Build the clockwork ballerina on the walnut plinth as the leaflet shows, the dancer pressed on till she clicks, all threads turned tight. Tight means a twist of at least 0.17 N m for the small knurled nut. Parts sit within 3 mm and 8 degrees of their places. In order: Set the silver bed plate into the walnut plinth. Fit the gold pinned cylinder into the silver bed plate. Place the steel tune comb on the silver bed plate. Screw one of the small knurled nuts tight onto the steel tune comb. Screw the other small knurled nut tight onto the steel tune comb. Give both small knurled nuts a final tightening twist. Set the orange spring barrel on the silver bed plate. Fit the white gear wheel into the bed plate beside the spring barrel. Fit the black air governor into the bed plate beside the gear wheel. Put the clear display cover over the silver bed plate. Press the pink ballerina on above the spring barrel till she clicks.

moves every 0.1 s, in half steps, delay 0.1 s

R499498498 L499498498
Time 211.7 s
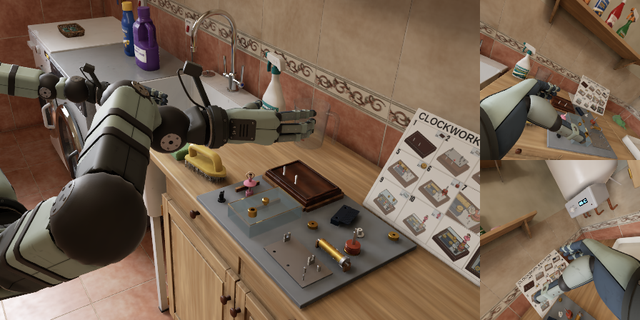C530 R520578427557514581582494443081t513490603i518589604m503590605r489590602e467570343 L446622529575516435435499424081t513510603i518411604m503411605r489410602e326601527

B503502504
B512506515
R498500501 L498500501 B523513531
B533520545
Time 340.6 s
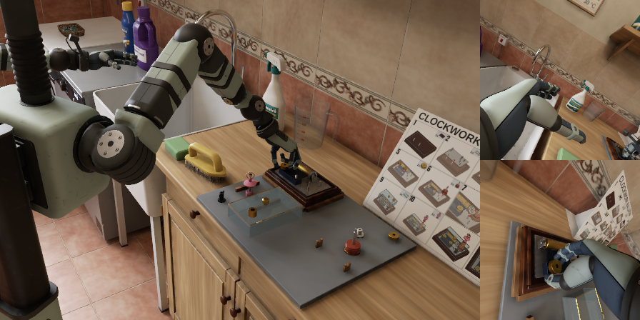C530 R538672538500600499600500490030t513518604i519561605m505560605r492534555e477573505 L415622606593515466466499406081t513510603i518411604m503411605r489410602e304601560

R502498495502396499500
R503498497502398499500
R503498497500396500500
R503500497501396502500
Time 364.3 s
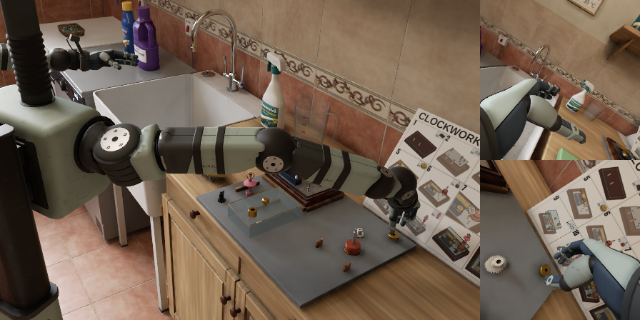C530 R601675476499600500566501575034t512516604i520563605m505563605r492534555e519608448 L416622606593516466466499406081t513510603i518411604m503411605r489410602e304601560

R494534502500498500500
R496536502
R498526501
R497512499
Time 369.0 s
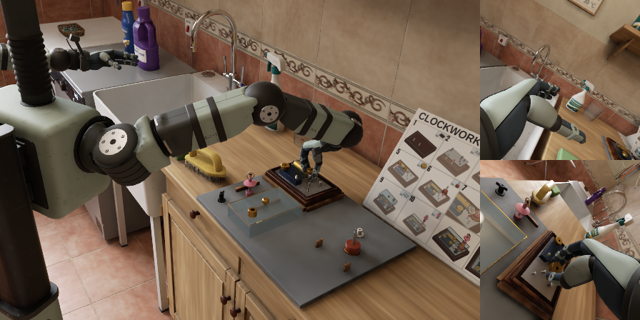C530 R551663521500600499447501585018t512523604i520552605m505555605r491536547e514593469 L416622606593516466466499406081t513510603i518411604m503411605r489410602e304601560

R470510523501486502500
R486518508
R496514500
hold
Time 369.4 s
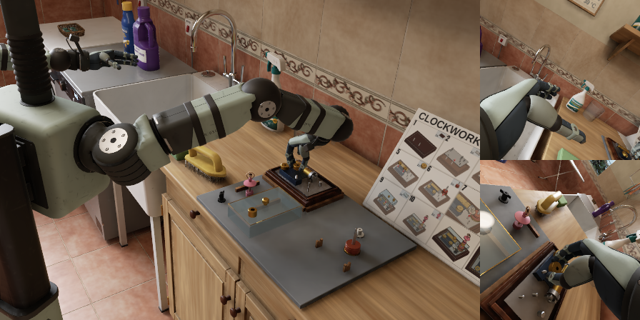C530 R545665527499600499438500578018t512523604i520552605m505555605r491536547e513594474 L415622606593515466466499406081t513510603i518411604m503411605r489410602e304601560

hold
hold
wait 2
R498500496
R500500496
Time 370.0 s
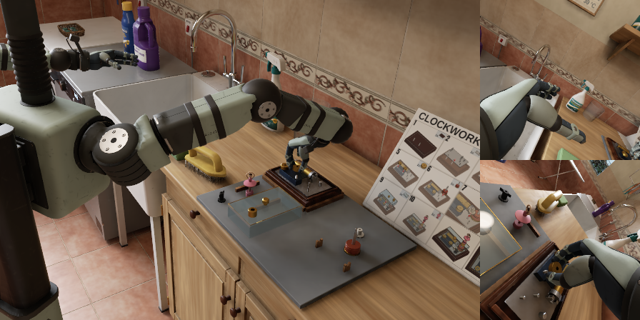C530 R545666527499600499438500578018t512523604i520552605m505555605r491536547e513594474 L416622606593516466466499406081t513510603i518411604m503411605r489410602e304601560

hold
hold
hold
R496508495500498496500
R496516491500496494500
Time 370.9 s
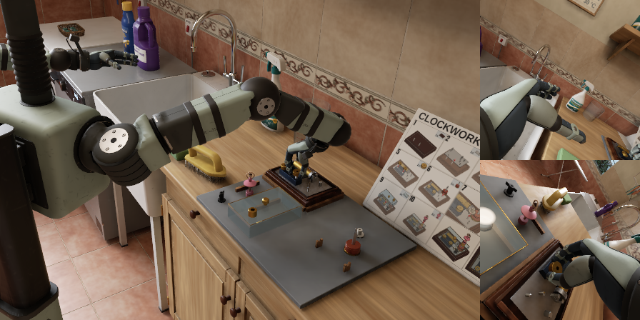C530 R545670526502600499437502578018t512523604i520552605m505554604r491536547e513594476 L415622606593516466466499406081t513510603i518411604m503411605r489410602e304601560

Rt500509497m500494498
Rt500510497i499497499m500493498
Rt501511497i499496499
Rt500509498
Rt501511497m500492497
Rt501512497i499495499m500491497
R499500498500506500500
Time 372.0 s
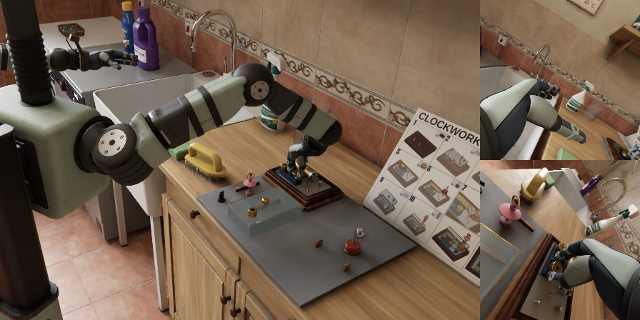C530 R545671526499600499472500596017t512524604i520551605m505555605r491536547e509586477 L415622606593515466466499406081t513510603i518411604m503411605r489410602e304601560

R503498497499606498500t500512497m500492497
R503500497499606498500t500510497m500493497
R502500495499606498500t500511497m499492497
R502500495499606498500t500510497
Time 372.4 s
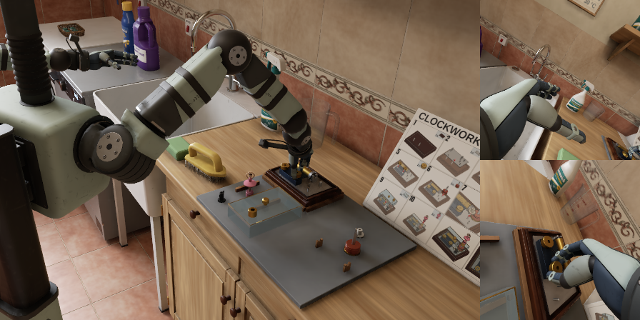C530 R545671526499600499547501588017t513524604i521552605m506555605r491536547e497571482 L415622606593515466466499406081t513510603i518411604m503411605r489410602e304601560

R502500495500606500500t499508498m499493497
R501500493500606500500t499509498m500492497
R501500493500606500500t499510497i498494499m500491497
R500500494499606498500t500512497
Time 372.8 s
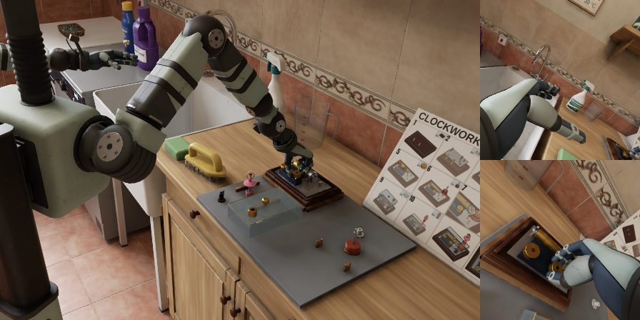C530 R545671526500600500595500530017t513524604i521552605m505555605r491536547e484567494 L415622606593515466466499406081t513510603i518411604m503411605r489410602e304601560

R500500494497606499500
R500500494498606501500t499512497i499493498
R500500494501606502500
R498500494501606502500
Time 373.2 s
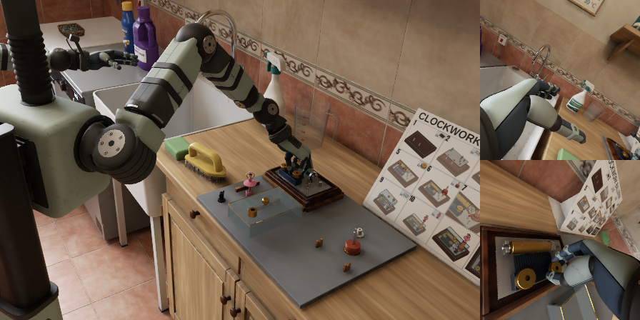C530 R546670526501600499589499455017t513524604i520552605m505555605r491536547e478574505 L415622606593515466466499406081t513510603i518411604m503411605r489410602e304601560

R496500495501606502500
R497502497501600502500
R496502500501564502500
R494500500501524502500t499513496i498496498
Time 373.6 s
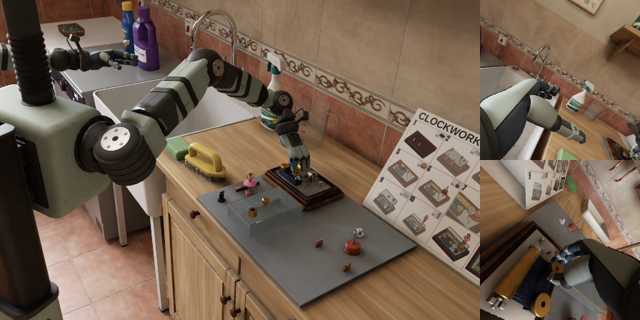C530 R546671526501600499537499407017t512523605i520551605m505554605r491536547e482590512 L416622606593516466466499406081t513510603i518411604m503411605r489410602e304601560

R493500499
hold
Rt500509498i499496499m500494498
Rt500503499i500498499m500498499
Rt500499500i501500500m500499500
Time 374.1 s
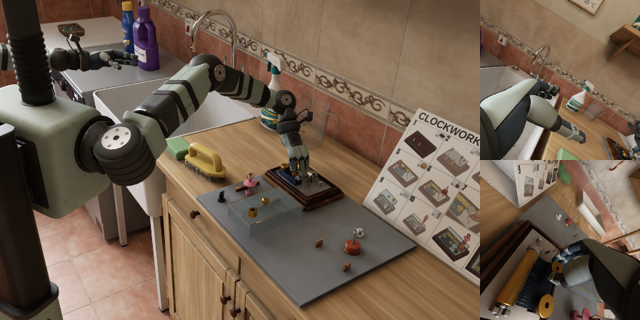C530 R546671526502600499532499405018t512523604i520552605m505556605r491536547e483594513 L416622606593516466466499406081t513510603i518411604m503411605r489410602e304601560

Rm500501500
Rt499499500i500501500
Rt499499500i499501500m500501500
Rt499497500i499503500m500503500
Rt500495500i499507500m500505500r500499502
Rt501496500i499507499m500505499r501498505
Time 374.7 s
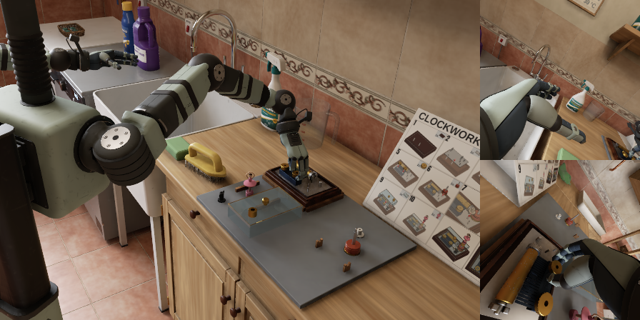C530 R546671526501600499532499405024t512521604i521556605m505559606r491536547e483594513 L415622606593515466466499406081t513510603i518411604m503411605r489410602e304601560

Rt501498500m500502500r501498506
R501500497500492500500i500501500r501498505
R502500495500458500500m500499500r500500504
R500498494500420500500r500500503
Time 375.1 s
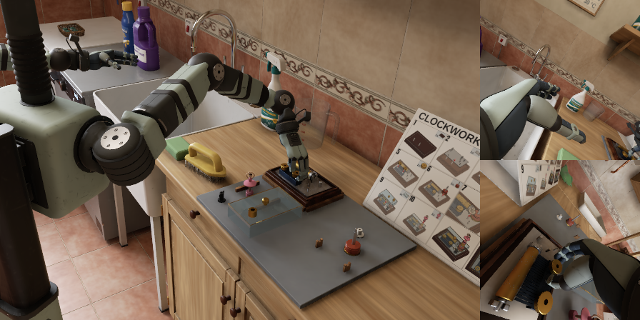C530 R546671526501600499538499407031t512518604i520562605m506562606r492533553e482593513 L415622606593515466466499406081t513510603i518411604m503411605r489410602e304601560

R498496494500400500500
R496498495500396500500
R499500498500396500500e486442467
R501500497500396500500
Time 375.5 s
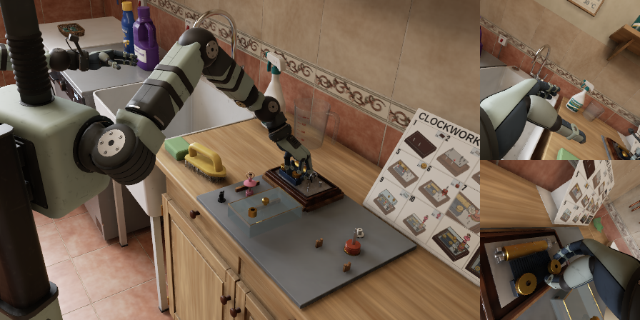C530 R545671526500600499590499456031t512518604i520561605m506561605r492534555e479577507 L415622606593515466466499406081t513510603i518411604m503411605r489410602e304601560

R501500497501396502500
R501500497501396502500
R503498497502396499500
R502498495502396499500
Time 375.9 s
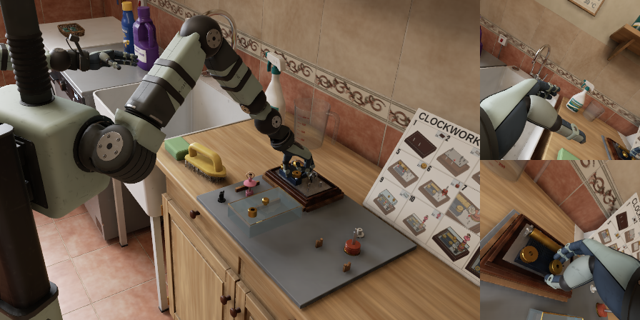C530 R545671526499600499595501531031t512518604i520561605m506561605r492534555e482568497 L415622606593515466466499406081t513510603i518411604m503411605r489410602e304601560

R503498497500396500500
R504498498500396500500
R503500497500394500500
R503500497501394502500
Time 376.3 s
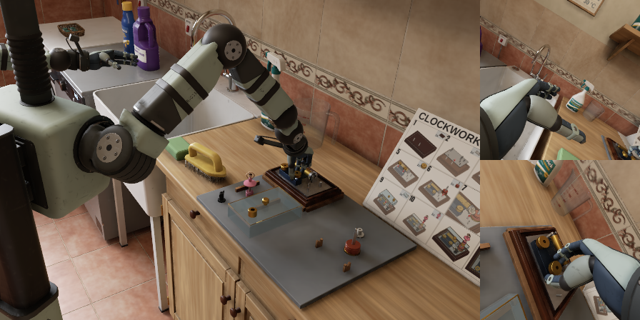C530 R545671526500600499547501588031t512518604i520561605m506561605r492534555e494569483 L415622606593516466466499406081t513510603i518411604m503411605r489410602e304601560

R503500497501396502500
R501500497500396500500
R499500498500398500500
R498500496498404501500
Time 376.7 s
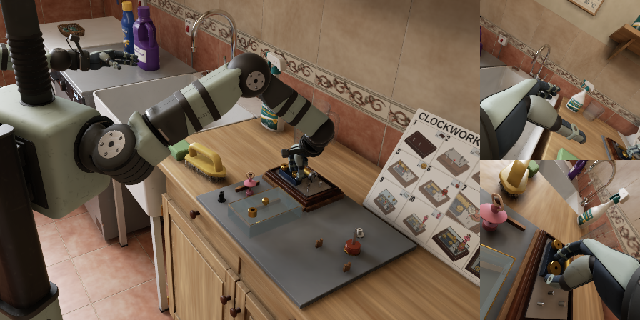C530 R545671526500600500472500596031t512518604i520561605m506561605r492534555e507581477 L416622606593516467466499406081t513510603i518411604m503411605r489410602e304601560

R500500494500438500500
R501498493500476500500
R497496497500496500500
hold
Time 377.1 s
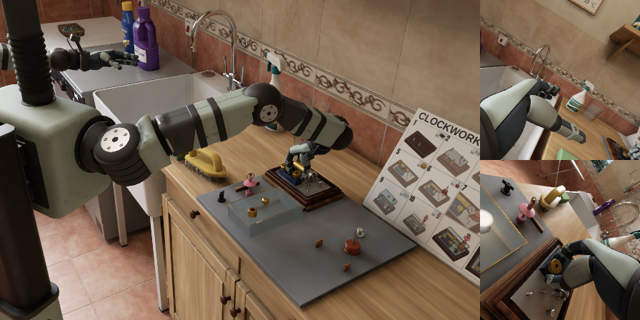C530 R546671526499600499439500579031t512518604i520561605m506561605r492534555e514596475 L416622606593516466466499406081t513510603i518411604m503411605r489410602e304601560

hold
hold
hold
hold
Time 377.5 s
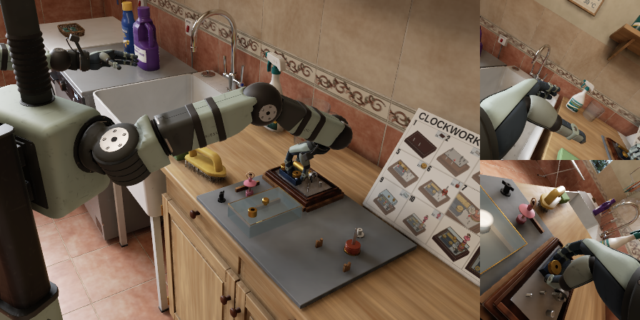C530 R546671526500600499439500579031t512518604i520561605m506561605r492534555e514596475 L416622606593516466466499406081t513510603i518411604m503411605r489410602e304601560

Rt500501500i500499500m500499500
Rt500504500i500496500m500495500
Rt500505500i500495500
Rt500505500i500495500m500495500
Rt500504500i500495500m500495500
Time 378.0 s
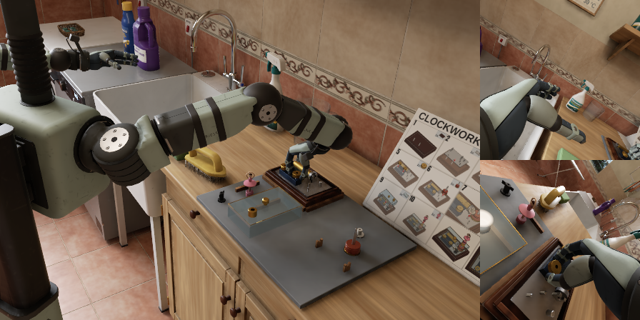C530 R546671526500600499439500579023t513521604i520557605m505557605r492534555e514596475 L416622606593516466466499406081t513510603i518411604m503411605r489410602e304601560

Rt500504500i500495500m500495500
Rt500502499i500499499m500499499
Rt501508498i499497499m500497498r500500499
Rt501513496i499495498m499495497r500500497
Rt501514496i499494498m499494497
Ri499493498m500493498
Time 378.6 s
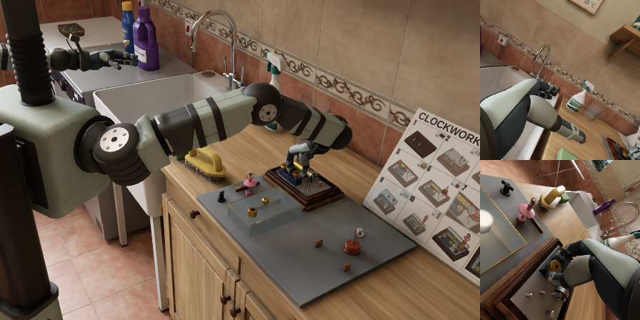C530 R546671526500600499439500579019t513524604i520555605m505555605r492534554e514596475 L416622606593516466466499406081t513510603i518411604m503411605r489410602e304601560

Rr500500498
Rr500500498
Rr500500498
R497498497500502500500
R496498500500532500500r500500498
R494498500501572502500
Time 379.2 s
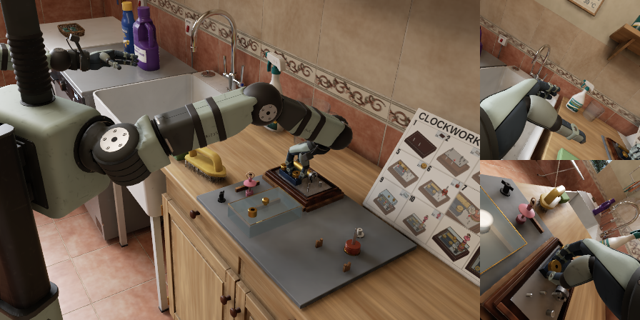C530 R546671526499600499440500580018t513524604i520555605m506555605r492534550e514596475 L416622606593516466466499406081t513510603i518411604m503411605r489410602e304601560

R496498500500598500500
R497498499499604498500t502514496r500501498
R497498499499604498500
R497498499500604500500
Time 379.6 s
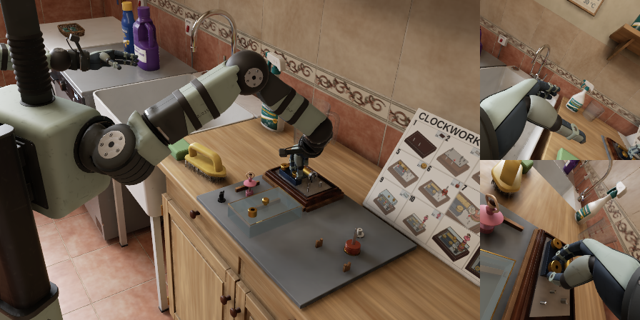C530 R545671526499600499498501600018t511524604i520554605m506554605r492534548e504578479 L416622606593516466466499406081t513510603i518411604m503411605r489410602e304601560

R497498499500606500500
R497500499500604500500t504514496r499501500
R497500499500604500500
R497500499500606500500
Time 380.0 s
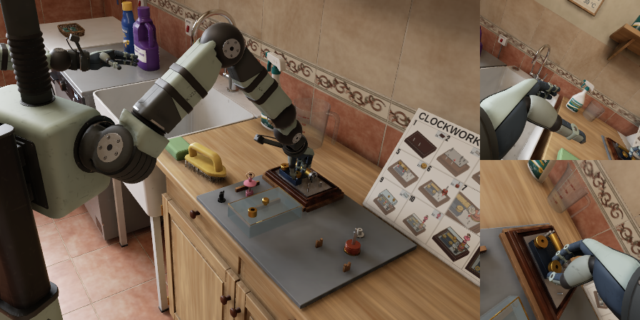C530 R545671526499600500568501574018t511524604i520554605m506555605r492535547e491568486 L416622606593516466466499406081t513510603i518411604m503411605r489410602e304601560

R497500499500606500500
R498500501498606501500
R498500501498606501500
R498500501499606498500
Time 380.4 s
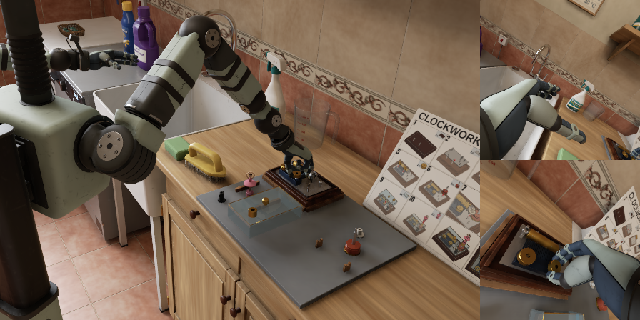C530 R545671525499600500600501506018t513524604i520555605m506554605r491536547e480569499 L415622606593515466466499406081t513510603i518411604m503411605r489410602e304601560

R498500501499606498500
R500500500500604500500
R500500500500604500500
R500500500500604500500
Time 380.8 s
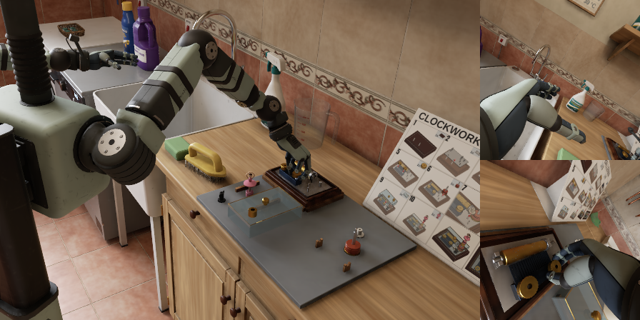C530 R545671526500600499575499434018t513524604i520555605m506555605r491536547e479580509 L415622606593515466466499406081t513510603i518411604m503411605r489410602e304601560

R501500502501574502500
R500500500503532501500
hold
Rt503512497m499492497
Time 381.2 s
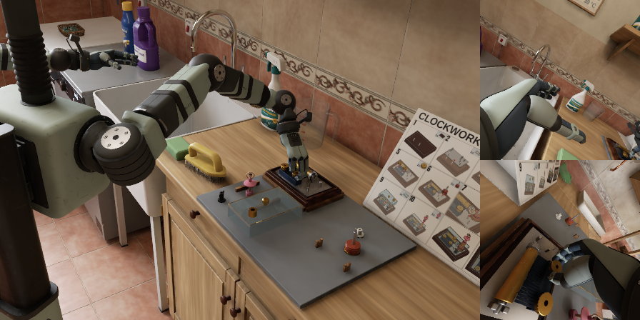C530 R545671526500600499532499405018t512525604i520555605m506555605r491536547e483594513 L416622606593516466466499406081t513510603i518411604m503411605r489410602e304601560

R500500500
hold
Rt502508498i499495499m500495498
Rt500502500i500499500m500499500
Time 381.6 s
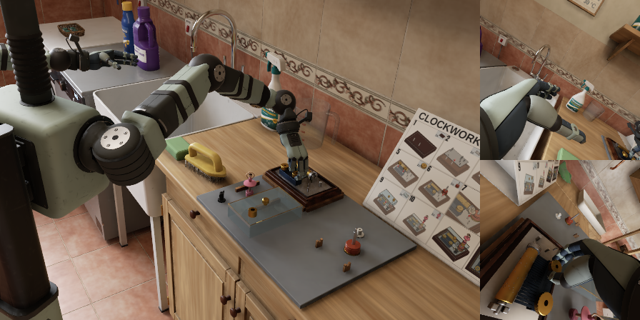C530 R545671526500600500532500405019t512524604i520556605m505556606r491536547e483594513 L415622606593515466466499406081t513510603i518411604m503411605r489410602e304601560

Rt500499500i500501500m501500500
Rm500501500
Rt500499500i500501500
Rt500499500m500501500
R499500498t500496500i500503500m500503500
Ri500504500m500504500
Rm500503499
Ri500501500r500500501
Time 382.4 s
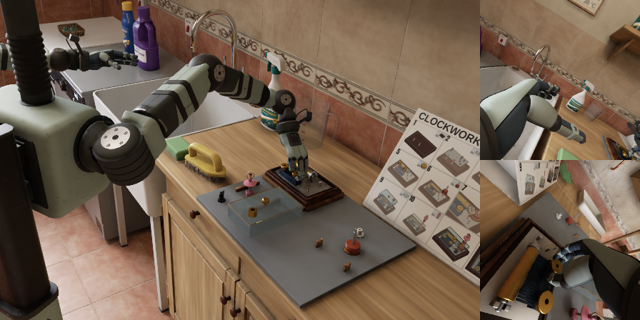C530 R545671527500600500532500405026t512521604i521559605m505560606r491536547e483594513 L415622606593515466466499406081t513510603i518411604m503411605r489410602e304601560

R500500496500488500500t501499500r500499504
R500498494500450500500t501499500r501498505
R500498494500414500500m500499500r501498506
R498498494500398500500t500499500i499500500e475420471
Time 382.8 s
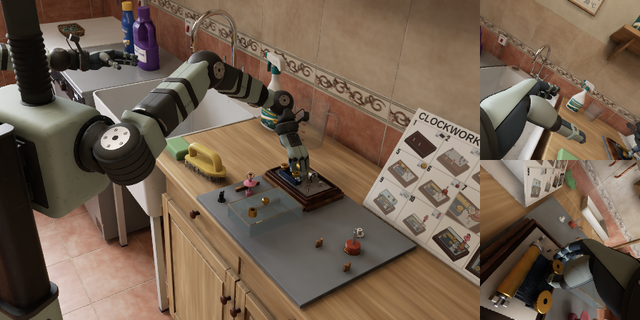C530 R546671526500600499546500411029t513519604i521561605m505561605r491535551e482589512 L415622606593515466466499406081t513510603i518411604m503411605r489410602e304601560

R498498494500396500500r500500503
R498498496502396499500
R501500497502396499500
R501500497502396499500
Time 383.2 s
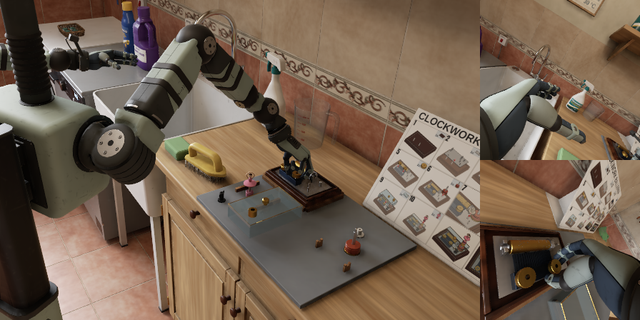C530 R545671526500600499595500468029t513519604i520561605m505560605r492534555e478574505 L415622606593515466466499406081t513510603i518411604m503411605r489410602e304601560

R501500497500396500500
R501498497500398500500
R503498497502396499500
R503500497503396501500
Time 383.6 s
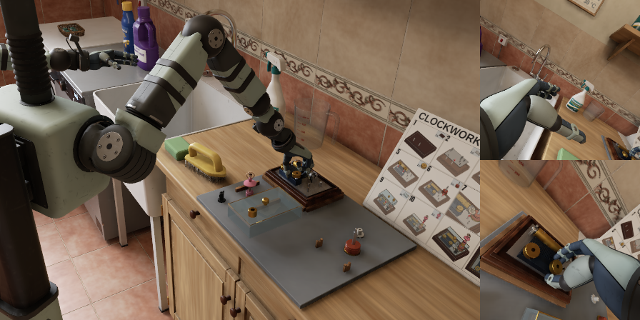C530 R545671526499600499590501543029t513519604i520561605m505560605r492534555e485567493 L415622606593515466466499406081t513510603i518411604m503411605r489410602e304601560

R504498498501396502500
R503498497500396500500
R503500497502394499500
R501500497500394500500
